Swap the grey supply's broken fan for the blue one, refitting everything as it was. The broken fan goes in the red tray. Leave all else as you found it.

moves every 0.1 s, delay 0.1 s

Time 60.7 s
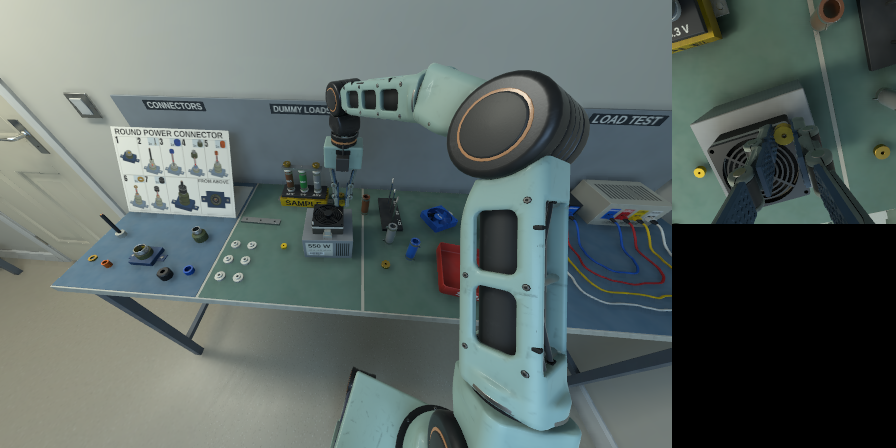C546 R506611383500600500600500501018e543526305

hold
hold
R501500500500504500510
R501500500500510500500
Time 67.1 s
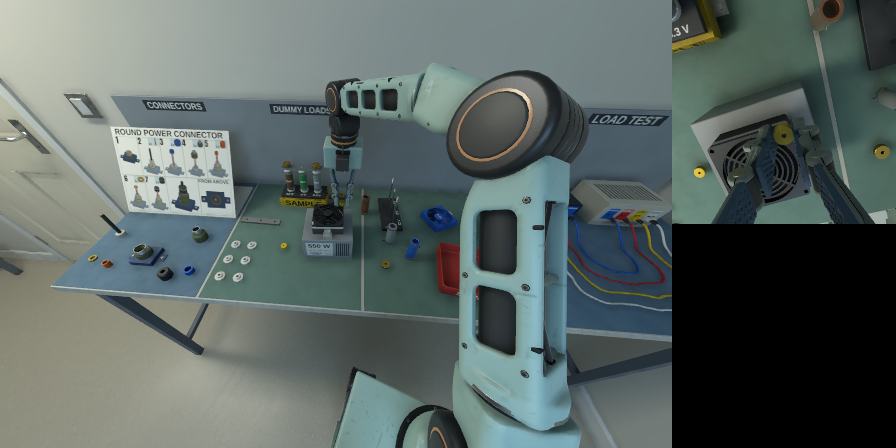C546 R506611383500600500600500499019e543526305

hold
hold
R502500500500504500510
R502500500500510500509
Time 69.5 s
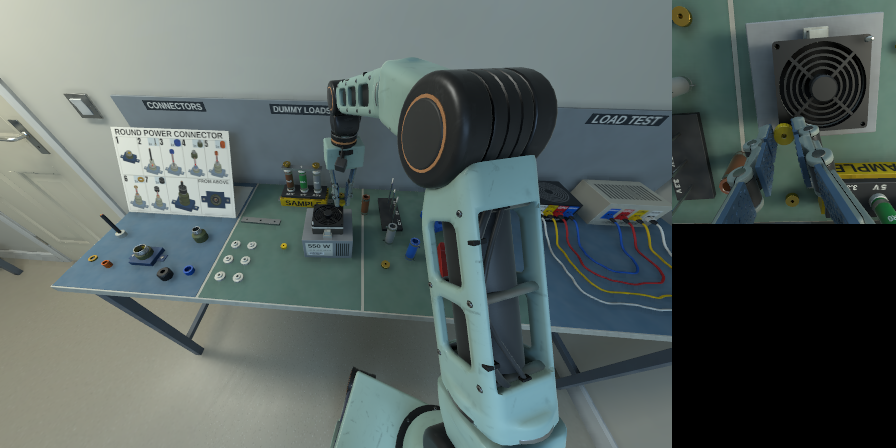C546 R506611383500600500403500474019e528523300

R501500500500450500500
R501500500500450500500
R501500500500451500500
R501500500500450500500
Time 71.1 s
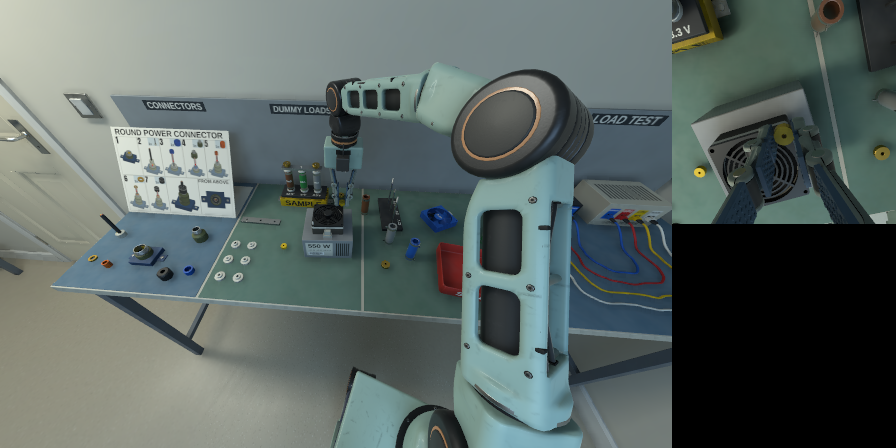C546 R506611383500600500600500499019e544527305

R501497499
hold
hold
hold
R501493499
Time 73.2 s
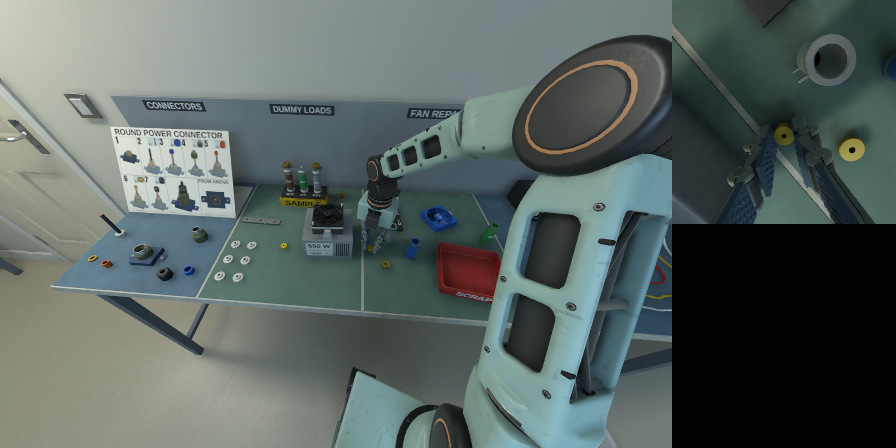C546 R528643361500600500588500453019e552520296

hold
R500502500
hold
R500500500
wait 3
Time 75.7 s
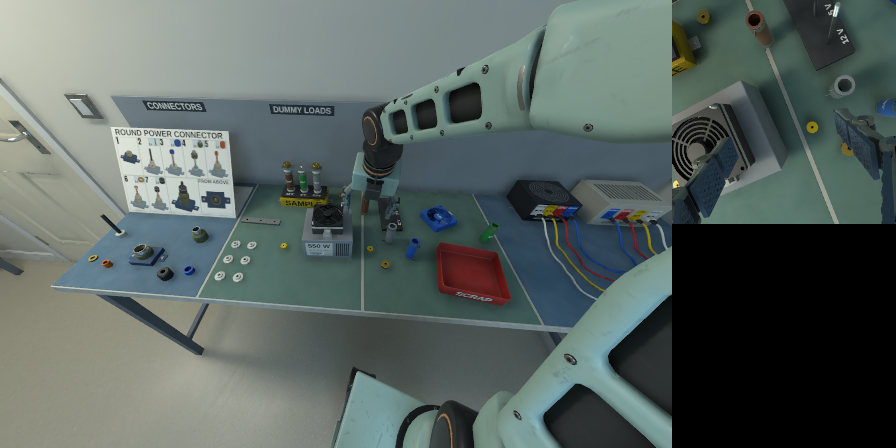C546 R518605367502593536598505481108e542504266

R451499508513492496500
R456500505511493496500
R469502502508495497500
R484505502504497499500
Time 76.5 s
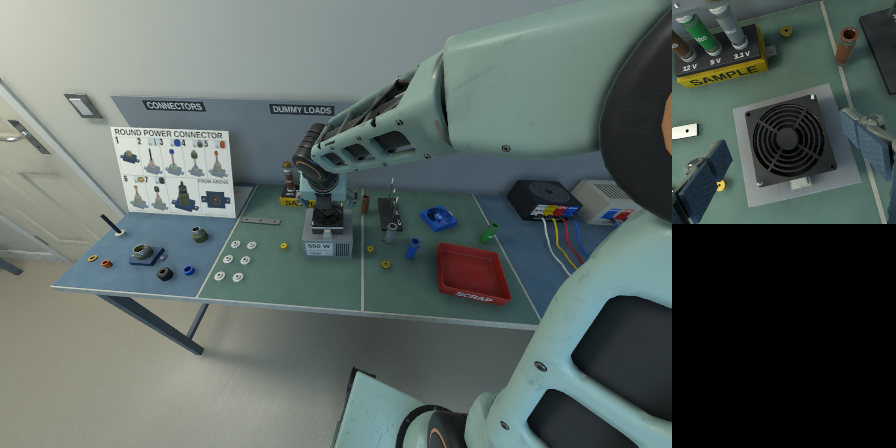C546 R495605371503584554600500495111e537505269

R500504500
R500510500501500500495
R500519500
R499523500
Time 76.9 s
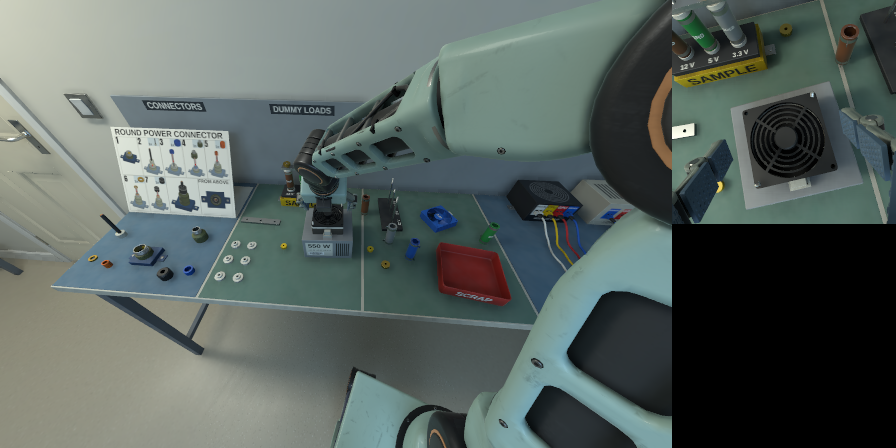C546 R495610371502584554600500495106e537506271

R500520501
R500513500
R500507499
hold
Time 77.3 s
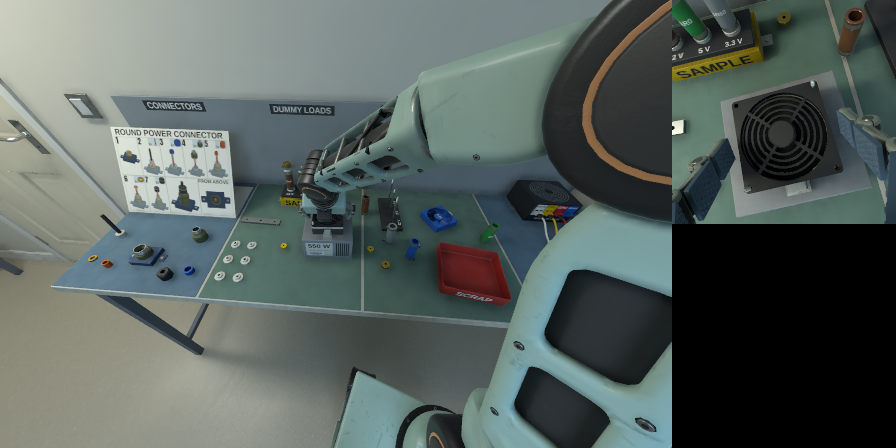C546 R495616371502584554600500495107e536507275

R500500500
R500500500500500500478
hold
hold
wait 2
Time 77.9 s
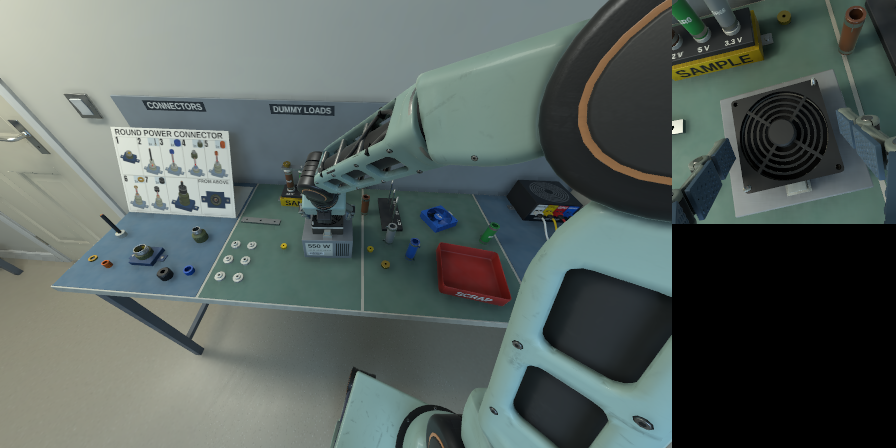C546 R495616371502584554600500495097e536507275

hold
hold
hold
hold
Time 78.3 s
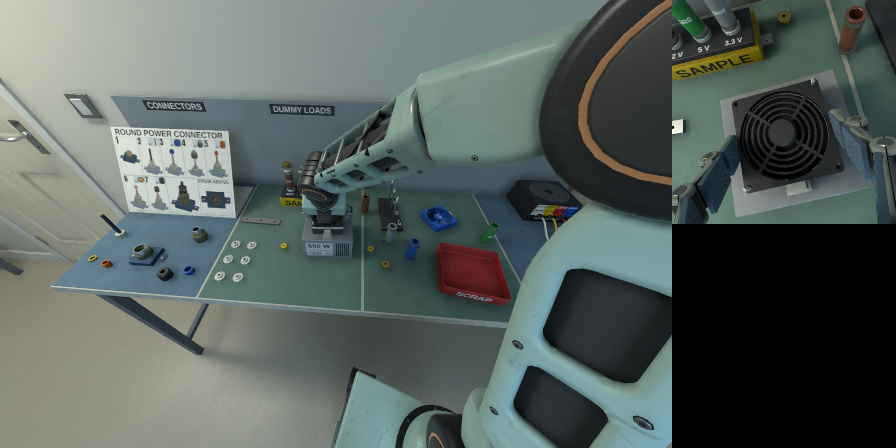C546 R495616371502584554600500495092e536507275

R500500501500500500490
hold
R500500500
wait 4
Re506501504
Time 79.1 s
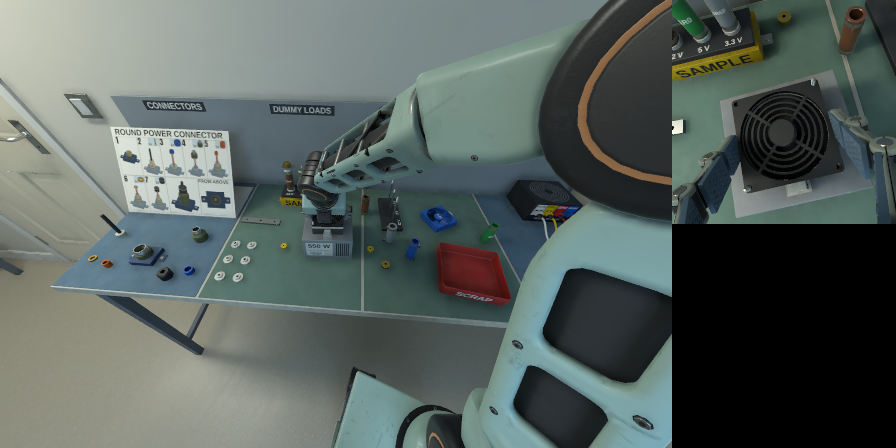C546 R495616371502584554600500495092e536507275

Re510502507
R501500501e511503507
Re511503507
R500496500
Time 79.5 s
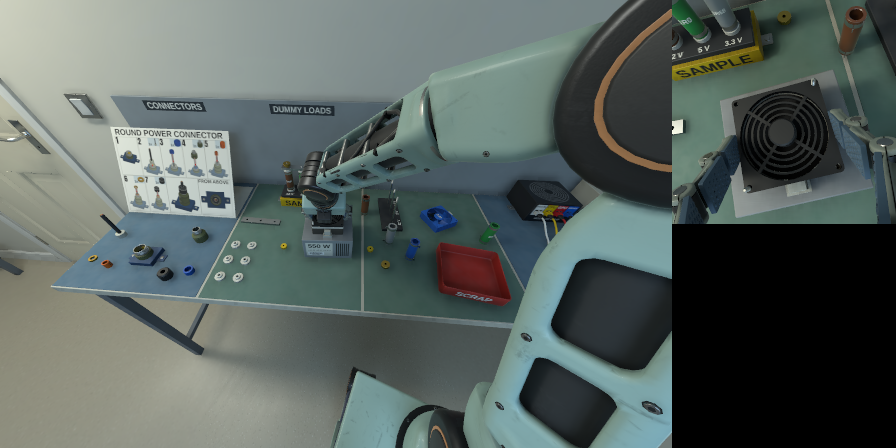C546 R495616371502584554600500496092e540508278

R500491500
R500485500
R500482500
R498480494
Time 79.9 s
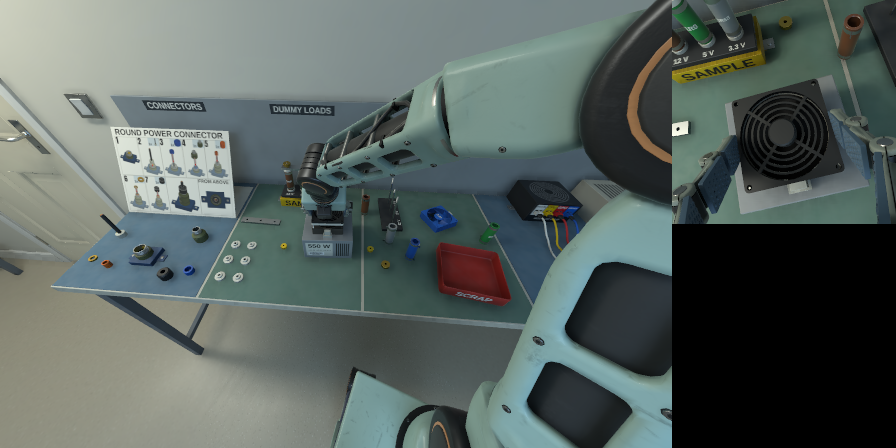C546 R495611371502584554600500496092e541507275

R493481486
R486486473
R481494460
R477500452500501500500
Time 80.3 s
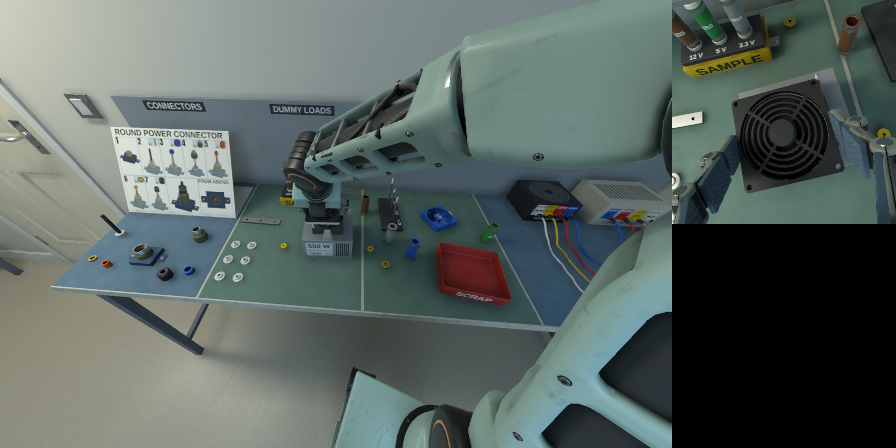C546 R488605357502584555600500495092e538504264

R476502451
R477509454499501500500
R480520458499501500500e497500502
R484534467499501500500e499504523
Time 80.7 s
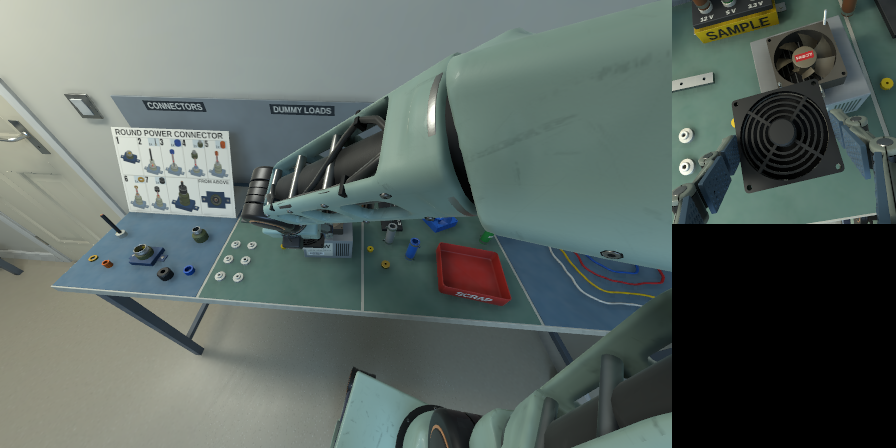C546 R479609340504584555600500494092e534503256

R490544481500501500500
R494551491
R498553497499501500500
R500550499
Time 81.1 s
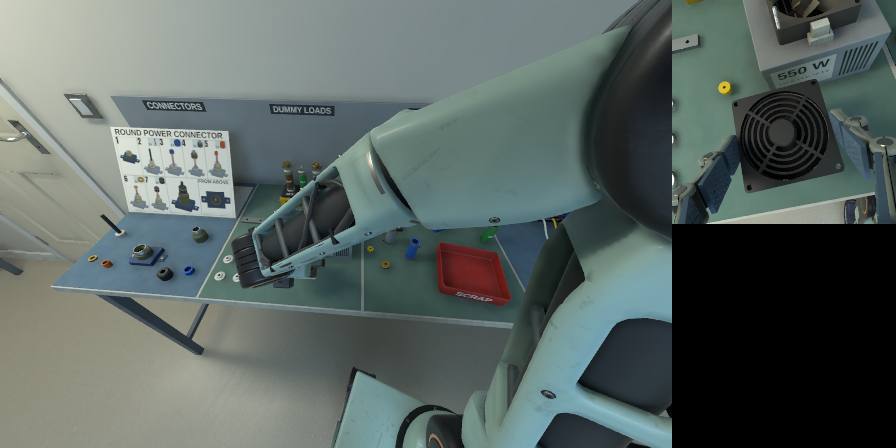C546 R477633335505584554600499492092e531508277

R500543500
R500531500
R500518500
R501509500
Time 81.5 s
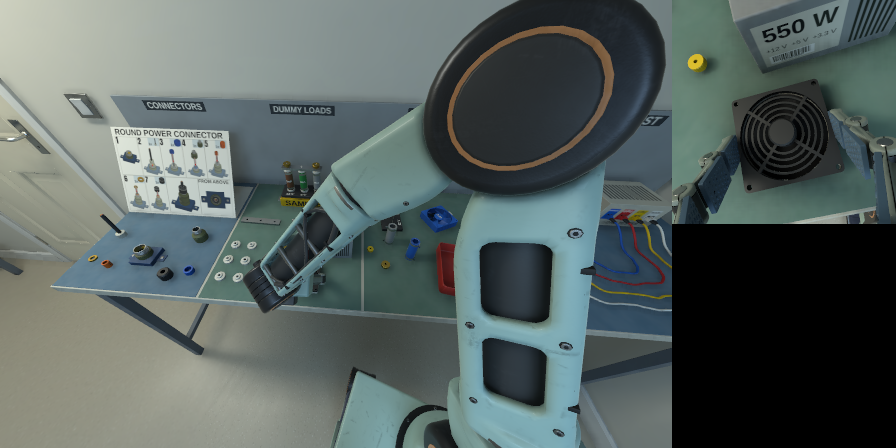C546 R476644335505584554600500492092e526515289

hold
R501504500500501500500
hold
hold
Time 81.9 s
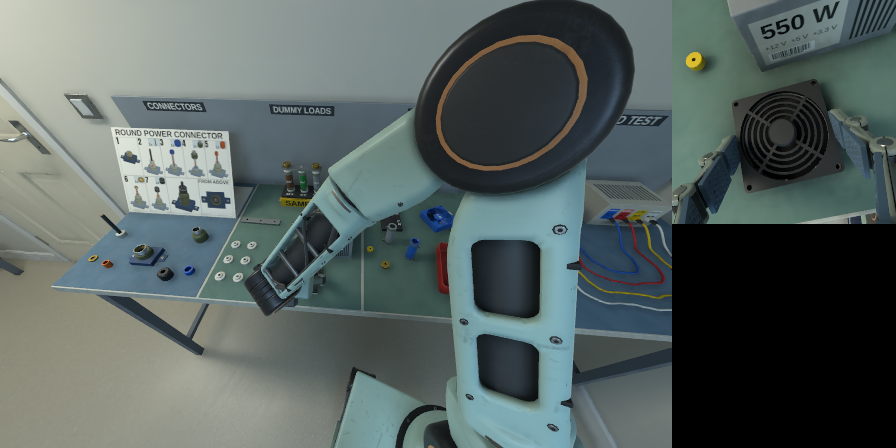C546 R476644335504583555600500492092e525516290

R500500500500500500500
hold
hold
hold
hold
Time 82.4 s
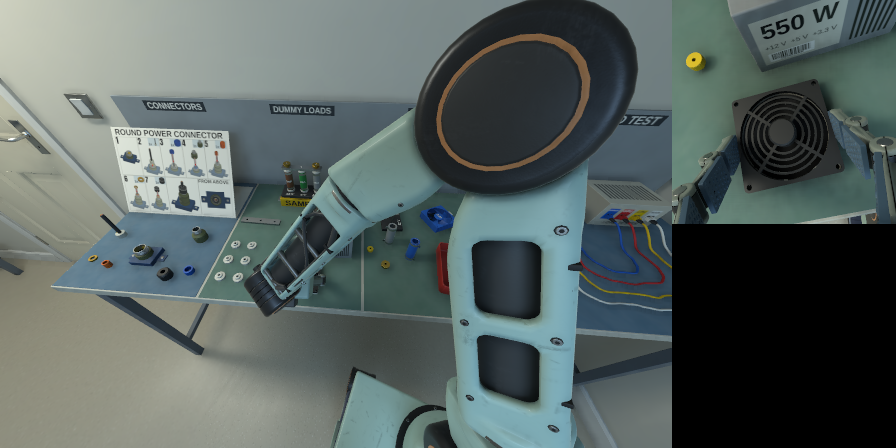C546 R476644335504583555600500492092e525515289

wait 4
R500500500500500500513
hold
hold
hold
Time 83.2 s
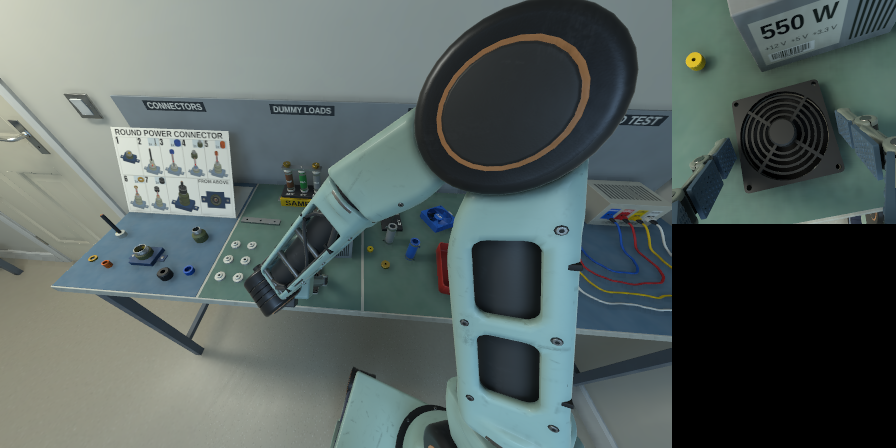C546 R476644335504583555600500492105e525515289

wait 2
R500496500
R501491500499500500500
R501479500
R500468500500500500503
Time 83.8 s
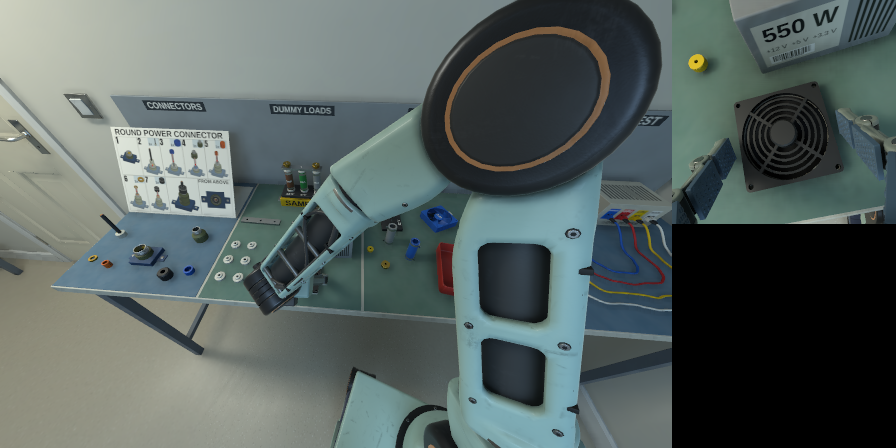C546 R477641334504584554600500492105e528513285

R499458499
R500452500500500500500
R502449504499499500500
R504451509
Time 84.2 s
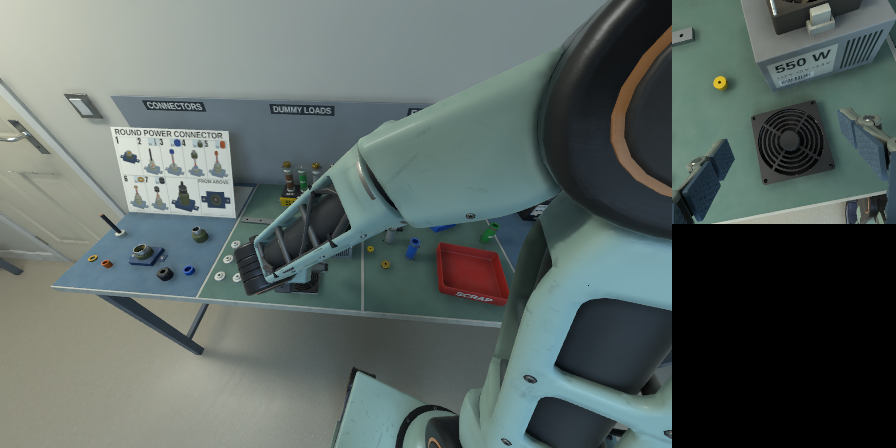C546 R477619335504584554600500493108e533504265

R509459520500499500500
R515468531500499500503e507497485
R520481541
R522491546500499500504
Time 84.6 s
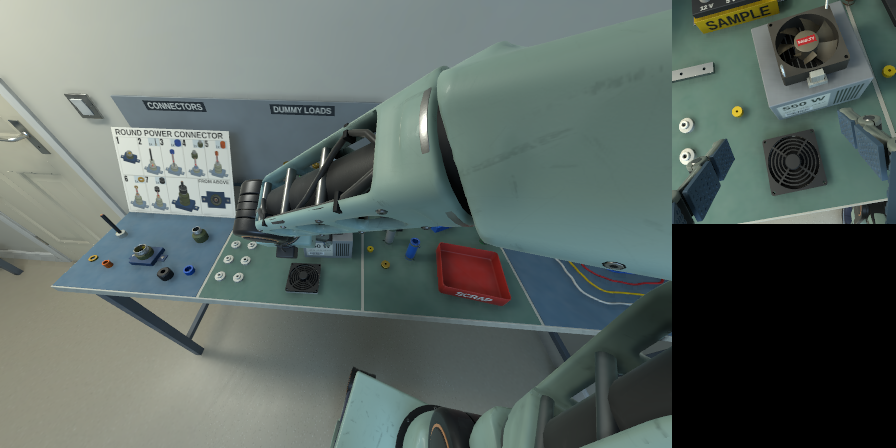C546 R482606345503584554600500494109e536503258

R523498547
R523500545
R520504540
R516507533
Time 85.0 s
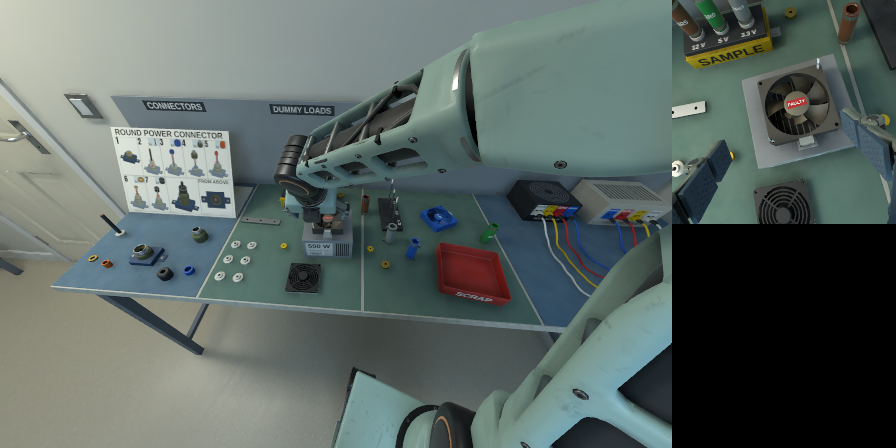C546 R491605364503584554600500495112e542506270

R509511519
R502512505501499500500
hold
R500502499
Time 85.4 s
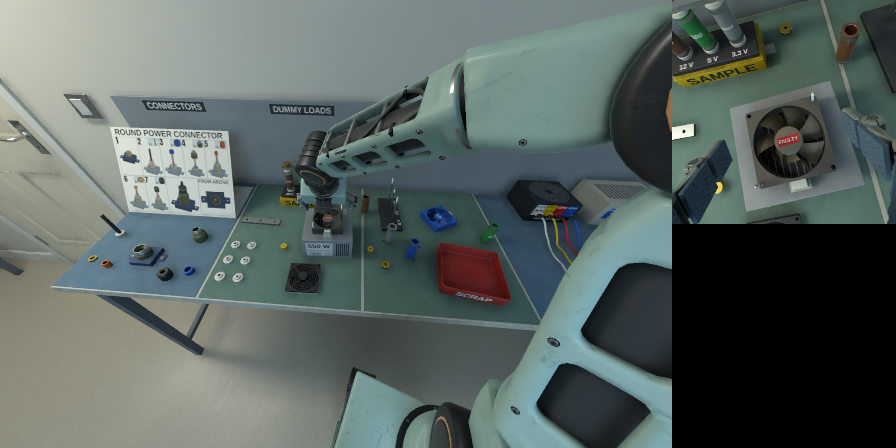C546 R495610371502584554600500496112e544508276

hold
hold
R500507500500500500497
R500514500500501499495
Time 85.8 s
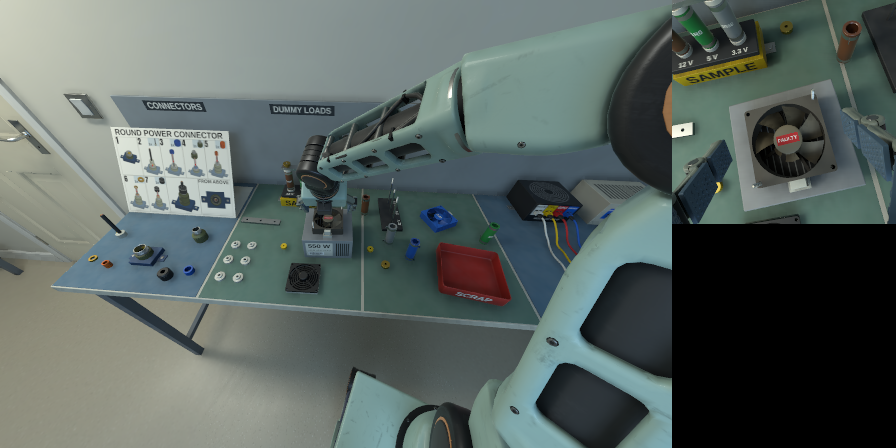C546 R495610371502584554600500496112e544508276

R500521500
R499524500499500500500
R500522500
R500516500500500500500
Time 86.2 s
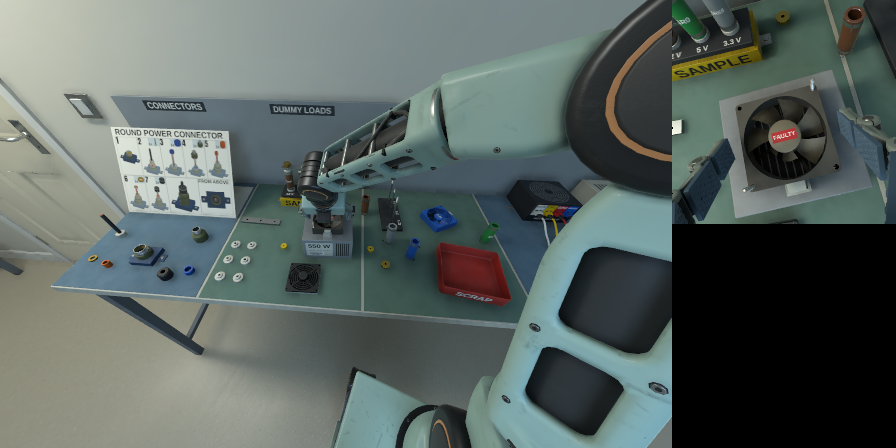C546 R495620371503584553600500495107e543510282

R500508499
R500503500
hold
R500500500500500500475
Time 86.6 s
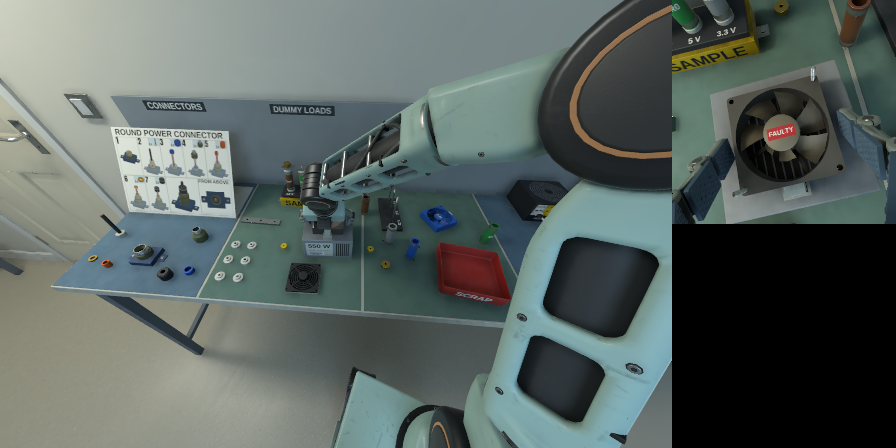C546 R495622371503584554600499495107e542511283

hold
hold
hold
hold
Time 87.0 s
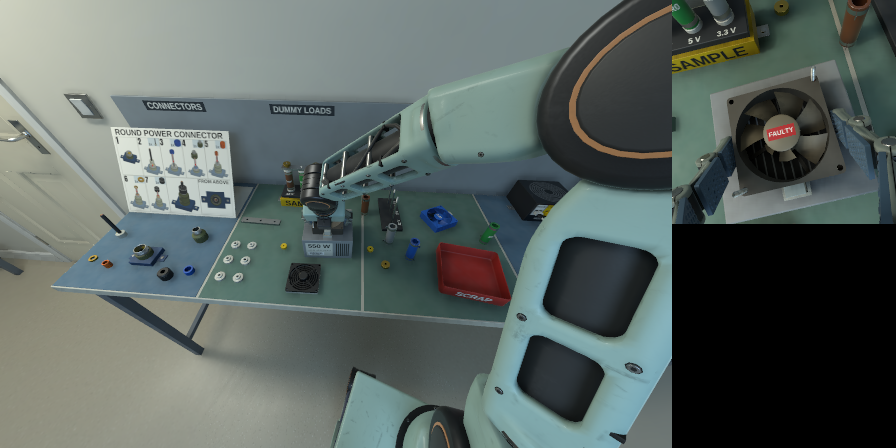C546 R495622371503584554600499495092e542511283

hold
hold
hold
R500494500
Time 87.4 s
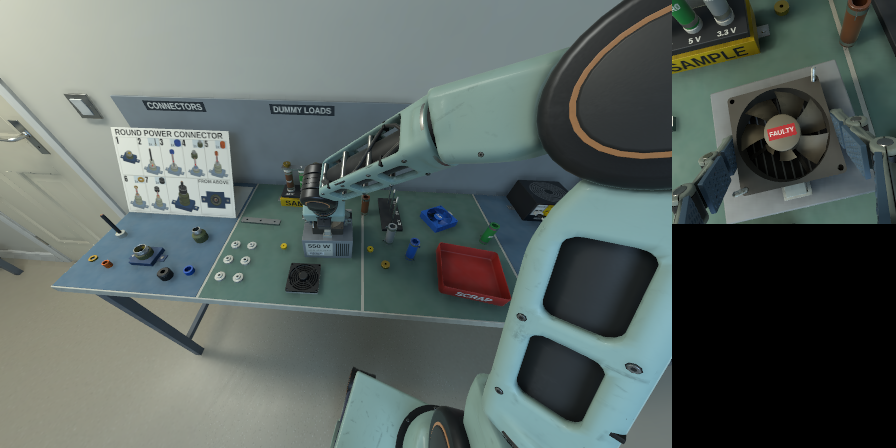C546 R495622371503584554600499495092e542511283

R500488500
R500481500
R500478500
R500477500
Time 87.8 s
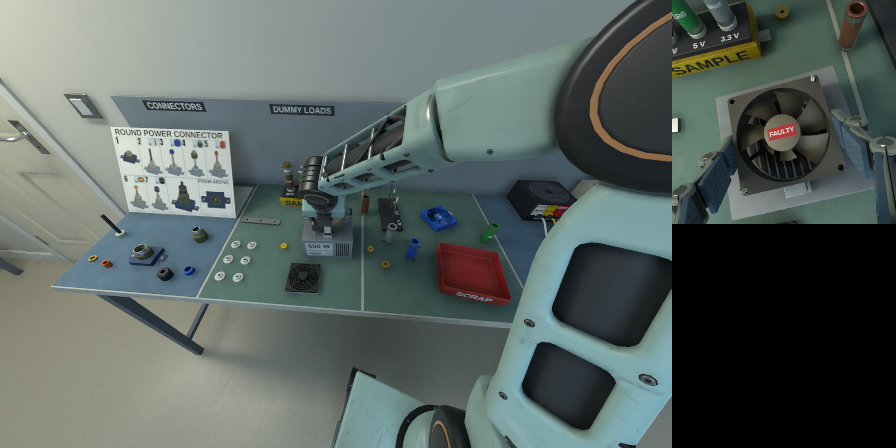C546 R495616371503584554600499495092e543509279

R501477500500501500500
R508478500500505500500
R520480499500511500500
R535487498500517500500
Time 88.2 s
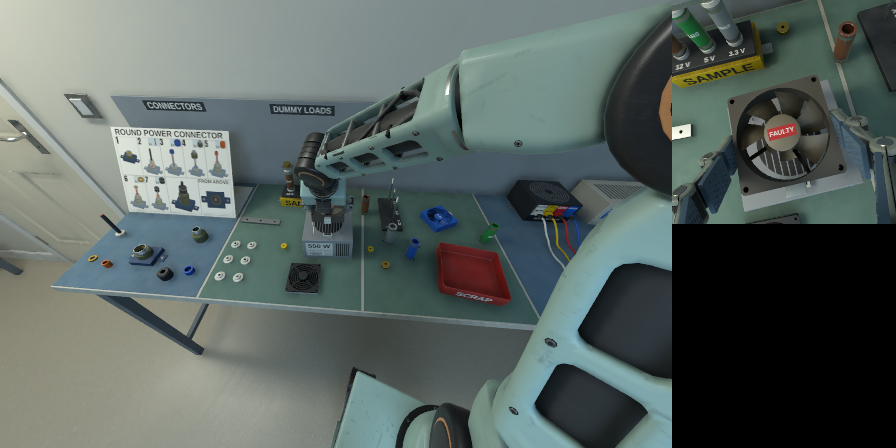C546 R497607371506584554599499490092e543507273

R549495496500520500500
R555500494500521500500
R556500492500522500500
R556500491500523499500
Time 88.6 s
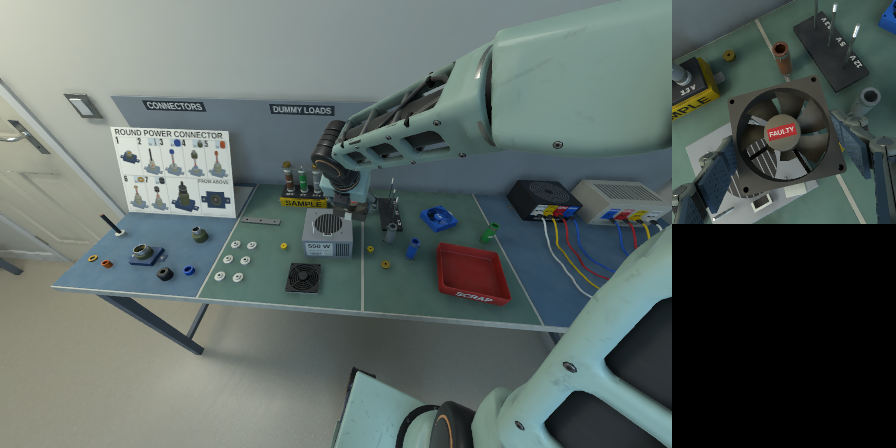C546 R518604368521584550592500461092e543504266

R555500490500522499500
R554500487500522499500
R553499485500522499500
R554499484500522499500
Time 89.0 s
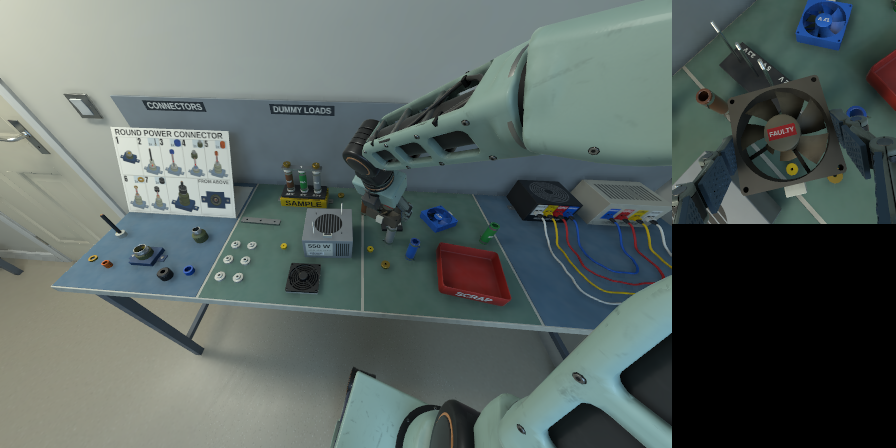C546 R542605363536584540574500433092e543503262

R554500483499522500500
R553500481499522500500
R552499480500521499500
R551499479500521499500
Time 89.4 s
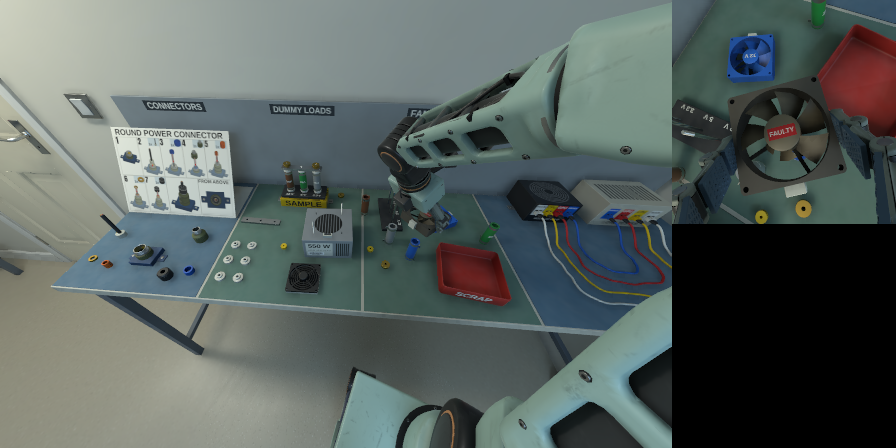C546 R564604355547584526549500413092e544503260

R551500478500522499500
R551502479500523500500
R549507480500523500500
R541521483500525499500e525509524
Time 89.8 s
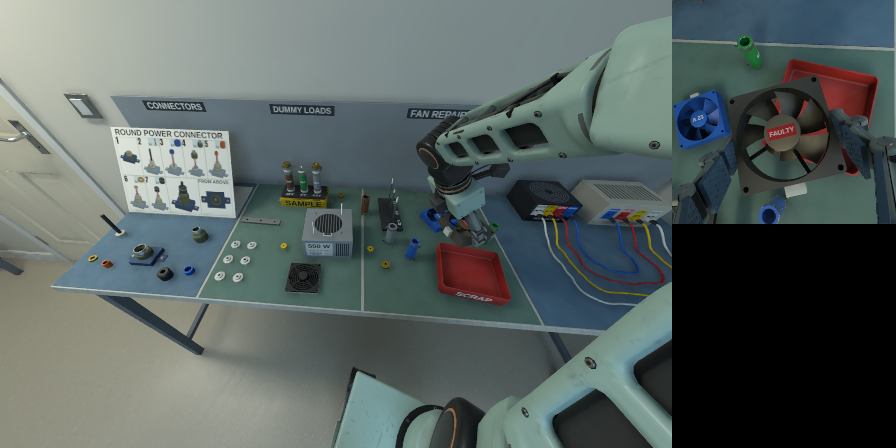C546 R589606344553585507514500401092e548504262

R531537487499527499500
R517545494499524499500
R505544497500519499500
R499532499501512499500
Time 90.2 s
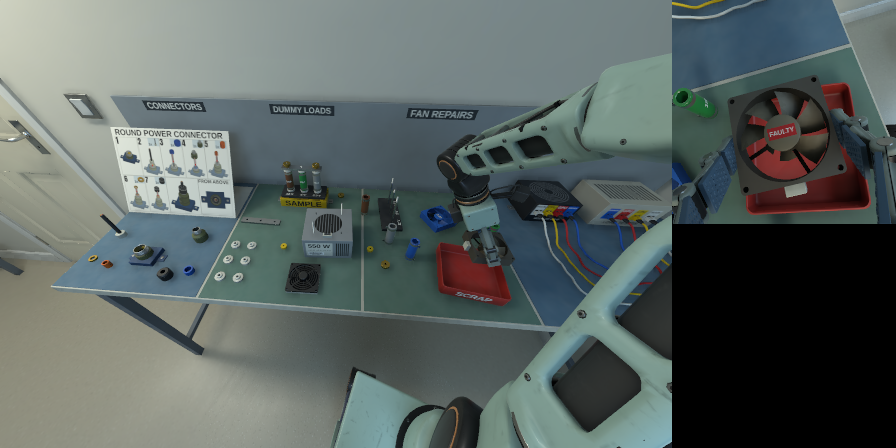C546 R597621340553584489481499402092e560511279

R499519500501505500500
R499509500500502501500
hold
hold
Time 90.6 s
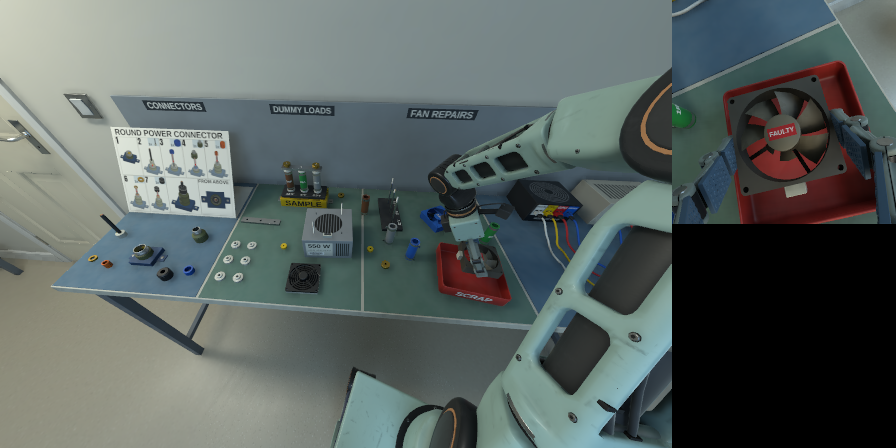C546 R597628340552584484473499404092e562514283

hold
R499503498
R498509496501499500500
R498517495
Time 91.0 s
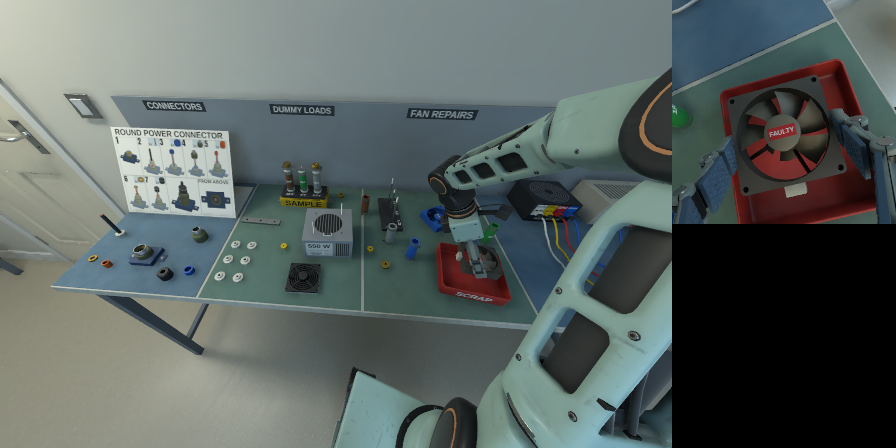C546 R597630339552584485473500404092e562514283

R498524495
R499526498
R499524499
R500517500
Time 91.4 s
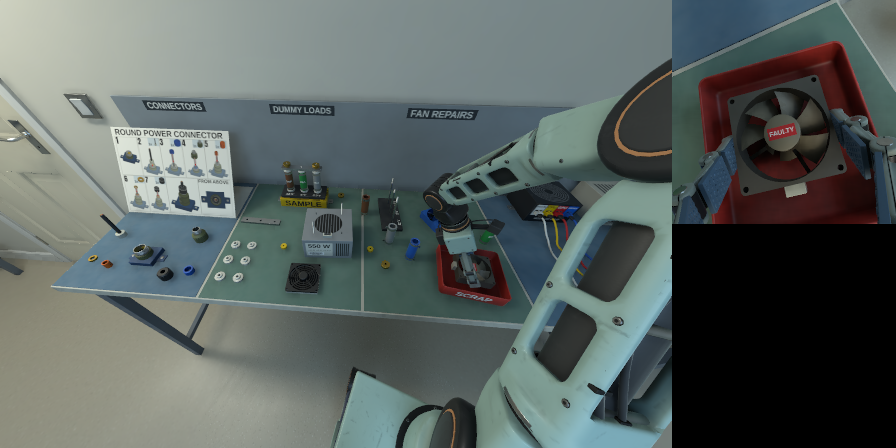C546 R596640338552584485473500404092e564517288

R500511500
hold
hold
R500500500500500500500
hold
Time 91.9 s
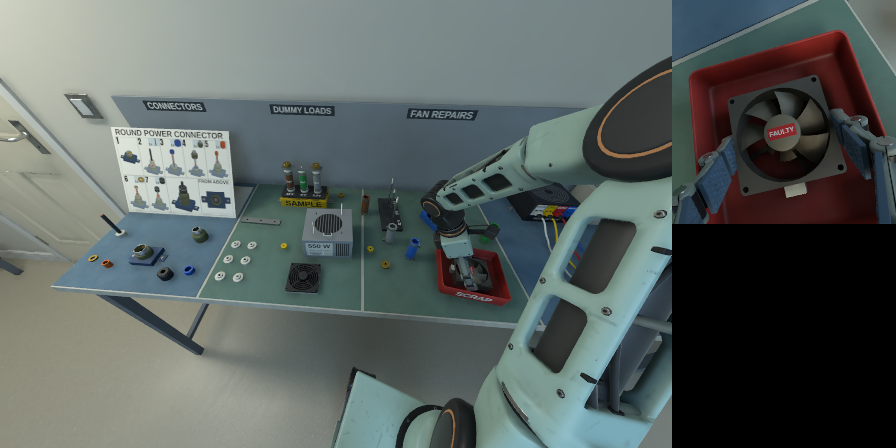C546 R596642338552584485474500404092e564518290

hold
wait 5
R500500500500500500512
hold
hold
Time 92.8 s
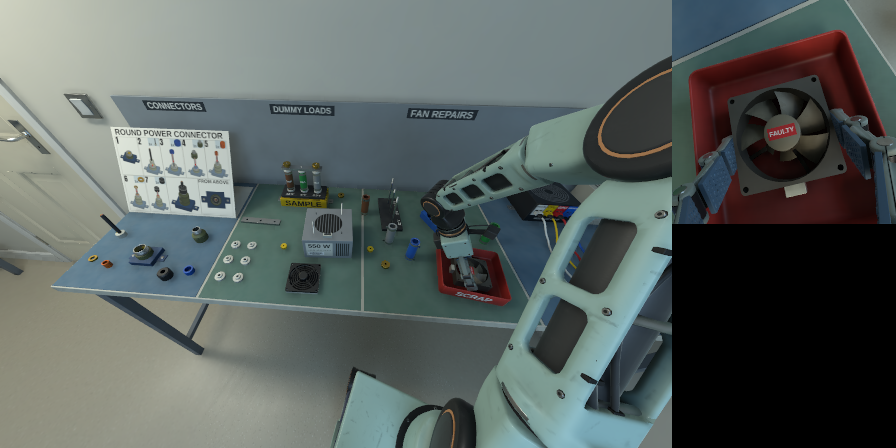C546 R596642338552584485474500404095e564518289

hold
hold
hold
R500495500
R500490500500500501500
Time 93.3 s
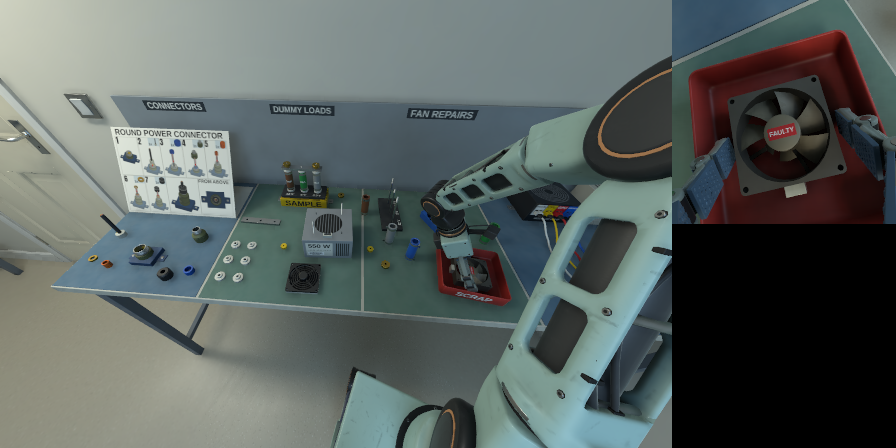C546 R596642338552584485474500404104e564518289

R500481500
R500475501500499501500
R499474508499495505500
R499478517498492510503
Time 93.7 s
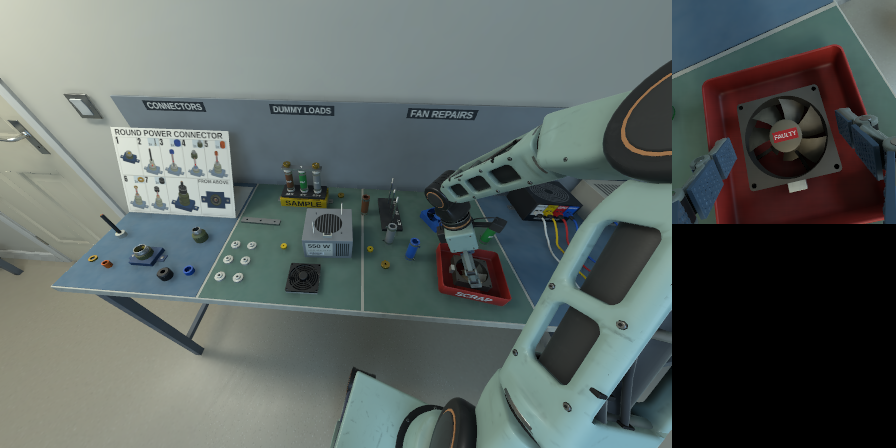C546 R596633338551585486475499403104e563514283

R499488531497490512500
R498496543497488513500
R498502547498487514500
R499501547499487513500
